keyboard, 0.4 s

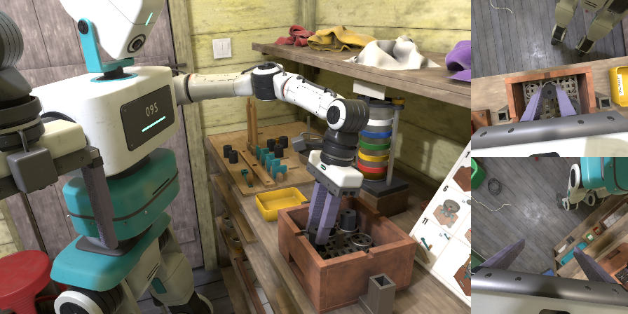R -232 266 317, 0 100 0, 61 0 79, 128. L 143 450 604, -21 98 -6, -27 0 96, 33. Base. Camera 1403, -3 40 92, 100 7 0

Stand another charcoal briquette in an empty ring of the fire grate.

L> f15 x11
